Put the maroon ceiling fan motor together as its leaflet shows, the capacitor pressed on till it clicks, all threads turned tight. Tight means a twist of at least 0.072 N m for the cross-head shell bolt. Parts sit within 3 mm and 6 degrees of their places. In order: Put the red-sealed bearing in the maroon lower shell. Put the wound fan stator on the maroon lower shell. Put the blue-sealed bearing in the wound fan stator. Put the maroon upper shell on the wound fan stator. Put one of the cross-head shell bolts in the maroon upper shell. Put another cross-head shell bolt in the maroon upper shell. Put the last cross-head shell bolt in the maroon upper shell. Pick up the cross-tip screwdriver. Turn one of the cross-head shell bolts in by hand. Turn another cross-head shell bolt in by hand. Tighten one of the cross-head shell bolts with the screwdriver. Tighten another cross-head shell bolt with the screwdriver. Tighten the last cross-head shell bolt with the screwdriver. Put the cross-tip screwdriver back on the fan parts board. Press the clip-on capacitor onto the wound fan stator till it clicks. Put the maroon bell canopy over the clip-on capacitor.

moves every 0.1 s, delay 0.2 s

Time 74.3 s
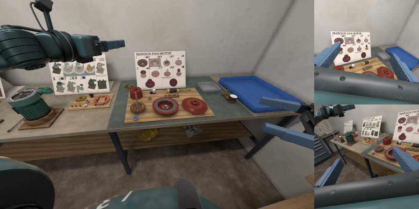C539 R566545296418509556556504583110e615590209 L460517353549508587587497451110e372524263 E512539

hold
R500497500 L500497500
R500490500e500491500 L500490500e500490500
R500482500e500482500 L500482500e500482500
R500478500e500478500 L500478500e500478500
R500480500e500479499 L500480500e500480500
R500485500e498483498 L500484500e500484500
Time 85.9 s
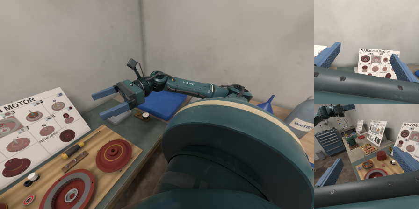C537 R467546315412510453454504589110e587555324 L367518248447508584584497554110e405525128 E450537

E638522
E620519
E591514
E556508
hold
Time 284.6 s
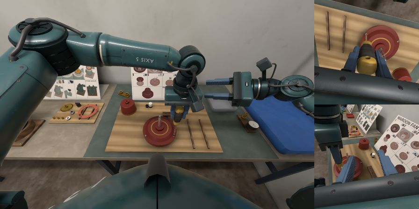C545 R546560329412528539530469590050e631557244 L520583312499600500402499522032e446518305 E500545

L499499500499525500500
L499495499500495501500
L499494499500469501500
L500496499500453500500
L500499500500446500500
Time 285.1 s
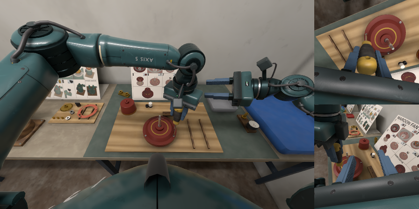C545 R546560329412528539530469590050e631557244 L520581312499600499409499542032e446518305 E500545

L500500500500445500500e502489497
L501500500500445500500
L501499499500445500500
L500499500500445500500
L500500500501446500500
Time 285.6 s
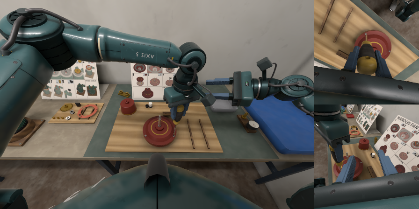C545 R546560329412528539530469590050e631557244 L520581312499600498417498444032e447513304 E500545

L501500500501445500500
L501500500500445500500e505486495
L501500500500445500500
L501499500500445500500
L500499501500445500500
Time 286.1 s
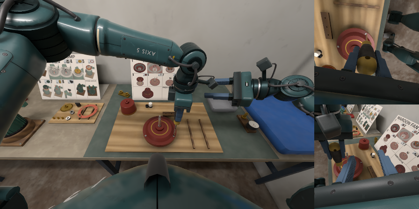C545 R546560329412528539530469590050e631557244 L520581312499600499506499400032e449507301 E500545

L500500501500445501500
L500500501500445501500
L500500500501445500500e508484491
L500499501501445500500
L500499501500445500500
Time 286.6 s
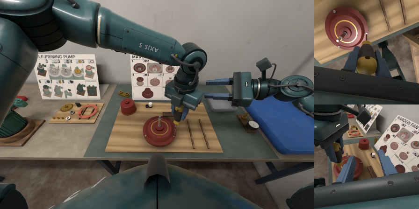C545 R546560329412528539530469590050e631557244 L521581312499600499589500454032e452500298 E500545

L500499501500445500500
L500500500500445500500
L499500500500445501500
L499501500500448501500
L500504501500460500500e511490490
